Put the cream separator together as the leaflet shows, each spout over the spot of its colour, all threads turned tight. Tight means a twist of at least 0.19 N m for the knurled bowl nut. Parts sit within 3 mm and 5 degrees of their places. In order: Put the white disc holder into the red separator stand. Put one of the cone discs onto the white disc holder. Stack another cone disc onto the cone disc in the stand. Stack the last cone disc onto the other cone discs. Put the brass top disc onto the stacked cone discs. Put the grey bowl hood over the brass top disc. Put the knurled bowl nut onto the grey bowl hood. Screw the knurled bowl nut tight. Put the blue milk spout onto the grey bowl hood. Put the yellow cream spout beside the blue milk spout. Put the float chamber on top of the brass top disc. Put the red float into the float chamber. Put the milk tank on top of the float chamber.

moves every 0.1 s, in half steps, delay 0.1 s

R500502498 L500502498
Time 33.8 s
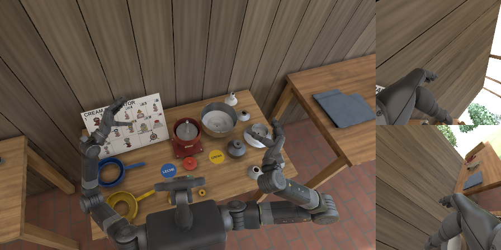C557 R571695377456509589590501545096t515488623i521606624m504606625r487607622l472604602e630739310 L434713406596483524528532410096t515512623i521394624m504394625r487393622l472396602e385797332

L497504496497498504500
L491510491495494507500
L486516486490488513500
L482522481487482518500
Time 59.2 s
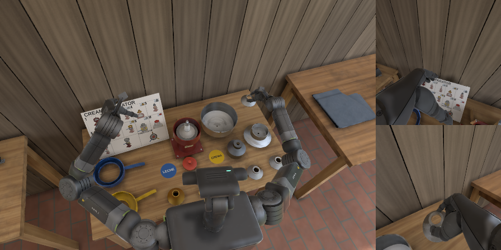C557 R592774480443576530546499589023t515520624i515570625m506545563r490543556l478542551e622749366 L435698401538577552580501440096t515512623i521394624m504394625r487393622l472396602e396720328

R500458498e488458499 L500458500e508460499
R500456500e488456499 L500458500e508460499
R498458500e488458499 L500458498e508460499
R498460500t503517496e488458499 L498458498e506460499
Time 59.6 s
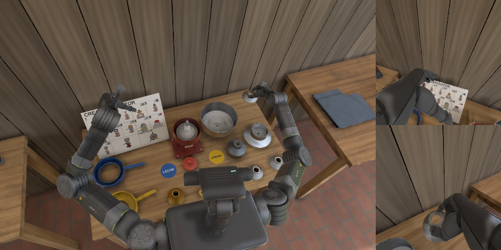C557 R592765480443576530546499589023t515520624i515570625m506545563r490543556l478542551e620741366 L435689402538577552580501440096t515512623i521394624m504394625r487393622l472396602e398712327

R500460498e490458499 L498458500e508460501
R500456498e490458501 L500456500e510460505
R500458498498500500500e488460501 L500458500498500500500e510462505
R500464498e488464501 L500464500e508468505
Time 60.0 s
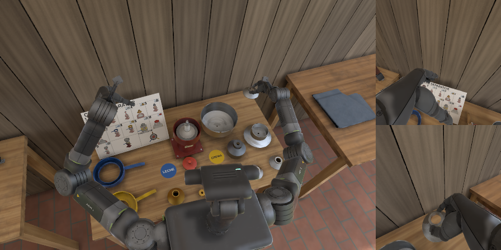C557 R592757480443576530546499589023t516520624i515570625m506545563r490543556l478542551e618734366 L435681402538577552580501440096t515512623i521394624m504394625r487393622l472396602e399705328

R498472498e488468499 L498474500e506476501
R500482498t501516496e490482499 L500484498e506488502
R500490500e492494501 Le508498505
Re494504501 L500498498
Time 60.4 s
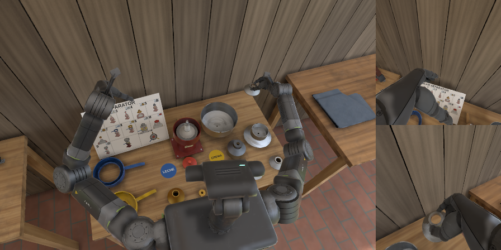C557 R592751480443576530546500589023t516520624i515570625m506545563r490543556l478542551e616728366 L435675402538577551580500440096t515512623i521394624m504394625r487393622l472396602e401700328

hold
hold
hold
R485496487
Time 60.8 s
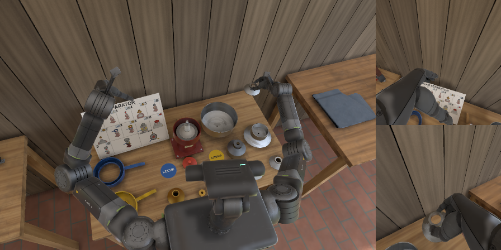C557 R592751480443576529546500589023t516520624i515570625m506545563r490543556l478542551e615728366 L435675402538577551580500440096t515512623i521394624m504394625r487393622l472396602e401700329

R466494475500498500500t500516497
R443494463500496500500
R427492456500496500500
R416492447500494500500
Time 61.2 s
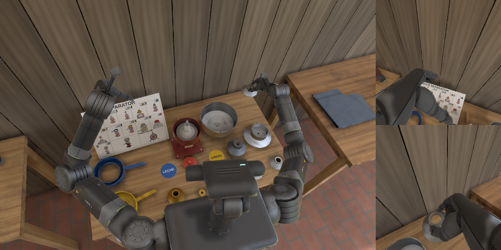C557 R586750476442576529545500589023t515520624i515570625m506545563r490543556l478542551e616731364 L435675402538577551580500440096t515512623i521394624m504394625r487393622l472396602e401700329

R410490444500492500500
R407490442500492500500
R405488442500490502500
R407490442500490502500e490514497
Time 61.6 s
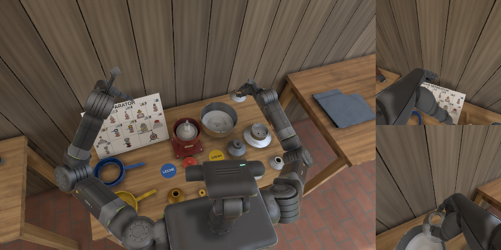C557 R565748463441577526540500592023t515520624i515570625m506545563r490543556l478542551e616737360 L435674402538577551580500440096t515512623i521394624m504394625r487393622l472396602e401700329

R407490442500490500500
R407492442500490500500
R407490442500490500500
R406490444500490500500
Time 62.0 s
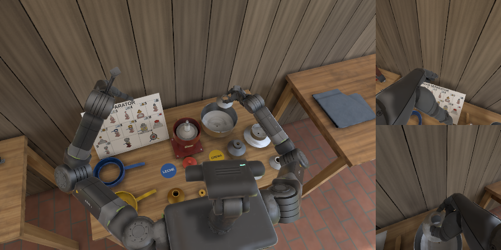C557 R548746453440576523535500594023t515520624i515570625m506545563r490543556l478542551e613739360 L435674402538577551580500440096t515512623i521394624m504394625r487393622l472396602e401700329

R406490444500490500500
R407490442500490500500
R409490442500490500500e457510514
R407490442500492500500e452508516
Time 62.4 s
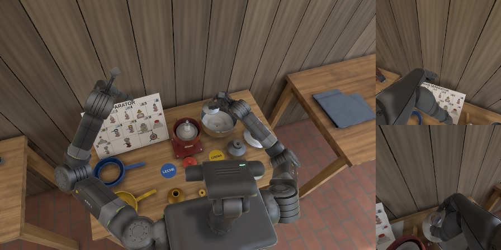C557 R529744441438577519528499596023t515520624i515570625m506545563r490543556l478542551e605743361 L435674402538577551580500440096t515512623i521394624m504394625r487393622l472396602e401700329

R408492444500492500500
R414492447500492502500
R424496451
R443502463498496500500
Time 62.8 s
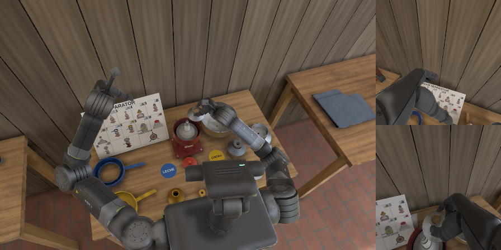C557 R510742430437576515523499597023t515520624i515570625m506545563r490543556l478542551e595745364 L435674402538577551580500440096t515512623i521394624m504394625r487393622l472396602e401700329

R462508475
R481506486
R495504494
hold
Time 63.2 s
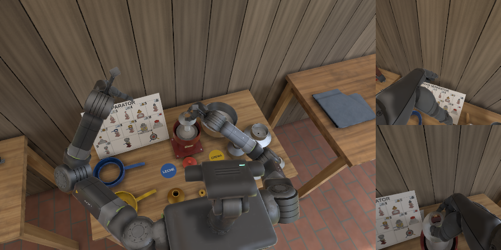C557 R501743424437577514521500598023t515520624i515570625m506545563r490543556l478542551e588747365 L434674402538577551580500440096t515512623i521394624m504394625r487393622l472396602e401700329

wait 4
R502502500
hold
hold
hold
R502514498502500500500
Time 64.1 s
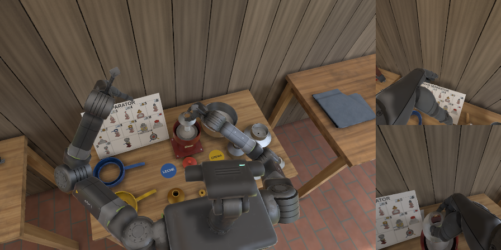C557 R501743424437577513521500598023t515520624i515570625m506545563r490543556l478542551e588747365 L435674402538577551580500440096t515512623i521394624m504394625r487393622l472396602e401700329

R502528498
R500544498
R500552498e512516481
R500560498e514518479
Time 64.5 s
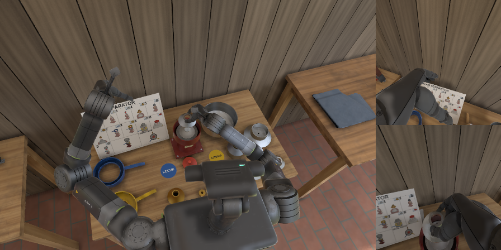C557 R501748424437577514521499598023t515520624i515570625m506545563r490543556l478542551e589749362 L435674402538577551580500440096t515512623i521394624m504394625r487393622l472396602e401700329

R502560498e512518479
R502562498
R502560498
R500558500
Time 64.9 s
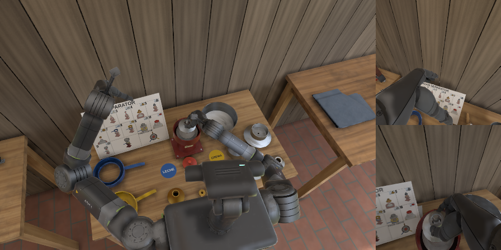C557 R501761424437577514521500598023t515520624i515570625m506545563r490543556l478542551e591753358 L435674402538577551580500440096t515512623i521394624m504394625r487393622l472396602e401700329

R500554498
R500544498
R502532498
R502518500
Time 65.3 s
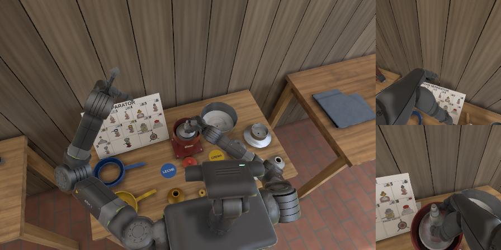C557 R501772424437577514521500598023t515520624i515570625m506545563r490543556l478542551e591757353 L435674402538577551580500440096t515512623i521394624m504394625r487393622l472396602e401700329

Rt503516497
hold
hold
E498508
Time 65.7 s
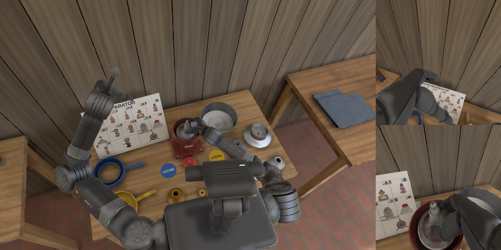C557 R501774424437576514521499598023t517520624i515570625m506545563r490543556l478542551e591757353 L435674402538577551580500440096t515512623i521394624m504394625r487393622l472396602e401700329

E492532
Rt500517497 E484564
E477590
E475599
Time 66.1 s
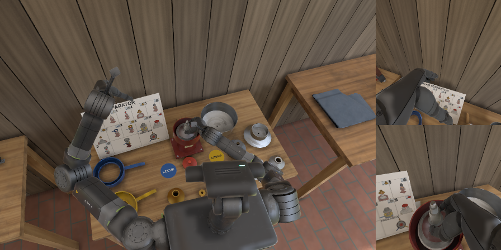C557 R501774424437577514521499598023t516520624i515570625m506545563r490543556l478542551e591757353 L435674402538577551580500440096t515512623i521394624m504394625r487393622l472396602e401700329

E479587
E486557
hold
hold
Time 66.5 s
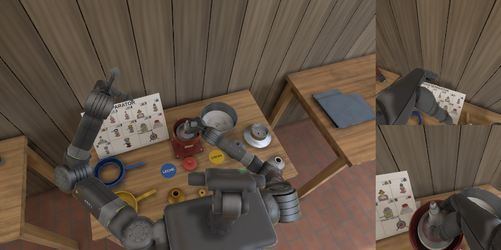C557 R501774424437577514521499598023t516520624i515570625m506545563r490543556l478542551e591757353 L435674402538577551580500440096t515512623i521394624m504394625r487393622l472396602e401700329

hold
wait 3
Rt500512498i501488498
R502496498t500504499i500496499
R504482498t500499500i500501500
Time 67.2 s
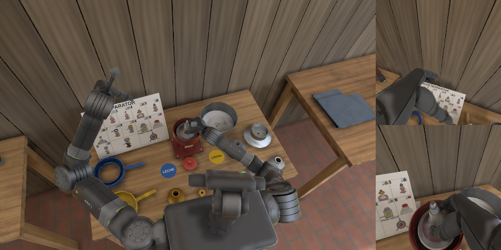C557 R501774424437577514521499598023t516520624i515570625m506545563r490543556l478542551e591757353 L435674402538577551580500440096t515512623i521394624m504394625r487393622l472396602e401700329

R512466495t500499500e513488511
R533460484502504500500t500498500i500501500e532486503
R559466471500508500500t500498500i500502500
R582490460500512500500t500494500i500507500m500499504r500498502l500499501
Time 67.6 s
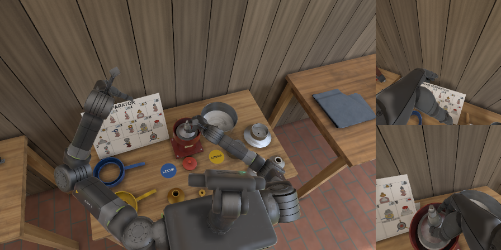C557 R504768423437577515522499598025t516518624i515572625m506545563r490543556l478542551e594756354 L434674402538577551580500440096t515512623i521394624m504394625r487393622l472396602e401700329

R592516452498516498500t500490500i500512500m500499506r500497504l501498505
R596528452498520498500m500500506r500498506l500499503
R596530452500522498500i500506500m500500506l501499505
R596532454500524498500m500499505l501499504e571494433
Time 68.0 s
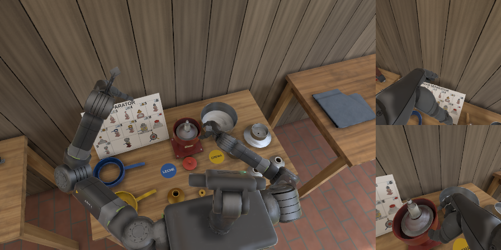C557 R524769413441577523535499594041t516509624i515584625m506545569r490540561l478540555e612757340 L435674402538577551580500440096t515512623i521394624m504394625r487393622l472396602e401700329

R594532454498526498500i500501500m500499504r500500502e567488435
R594532454498526498500t499500500r500500502l500499502e563484433
R594532450498526498500m500500501r500500502e559482429
R592532450498526498500r500500502l500500501e555478429
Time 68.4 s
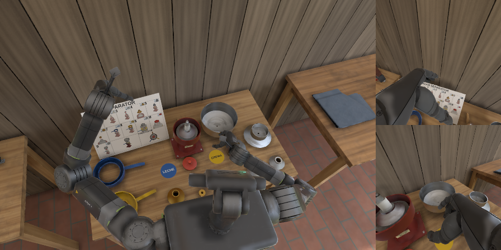C557 R542775405446578531549500587042t515508624i515585625m506544574r490540564l479539558e623754329 L435674402538577551580500440096t515512623i521394624m504394625r487393622l472396602e401700329

R590536450498528498500r500500502e551474432
R592538450498528496500e549468434
R592538452498528496500e545462436
R592540458498526498500e541456442
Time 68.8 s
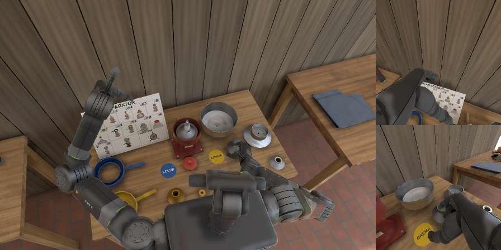C557 R564783393455579541567500574042t515508624i515585625m506544574r490540566l478539559e636747311 L435674402538577551580500440096t515512623i521394624m504394625r487393622l472396602e401700329

R592542460498524498500e540452448
R592544462498522498500e536452454
R592542464498522498500e532450458
R585540468500520498500e525456467
